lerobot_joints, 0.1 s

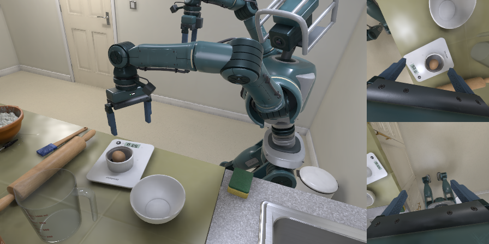R joints 145 -4 -116 60 -30 98 -125, 414 43 1244, 0 0 -100, 0 -100 0, 110. L joints -27 134 15 79 -51 86 -27, 447 464 1091, -8 4 -100, 49 87 -1, 106. Torso joints 369. Camera 134 966 1473, 24 -81 -53, -94 -33 7
{"right_j1.pos": 144.7, "right_j2.pos": -3.7, "right_j3.pos": -116.3, "right_j4.pos": 59.8, "right_j5.pos": -29.9, "right_j6.pos": 98.4, "right_j7.pos": -125.5, "right_grip.pos": 100, "left_j1.pos": -26.9, "left_j2.pos": 133.5, "left_j3.pos": 14.8, "left_j4.pos": 78.6, "left_j5.pos": -50.6, "left_j6.pos": 86.4, "left_j7.pos": -27.3, "left_grip.pos": 97, "t1.pos": 369.0}

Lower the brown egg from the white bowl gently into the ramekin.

{"right_j1.pos": 144.7, "right_j2.pos": -3.7, "right_j3.pos": -116.3, "right_j4.pos": 59.8, "right_j5.pos": -29.9, "right_j6.pos": 98.4, "right_j7.pos": -125.5, "right_grip.pos": 100, "left_j1.pos": -25.5, "left_j2.pos": 133.5, "left_j3.pos": 14.5, "left_j4.pos": 79.6, "left_j5.pos": -50.5, "left_j6.pos": 87.3, "left_j7.pos": -26.7, "left_grip.pos": 100, "t1.pos": 369.0}
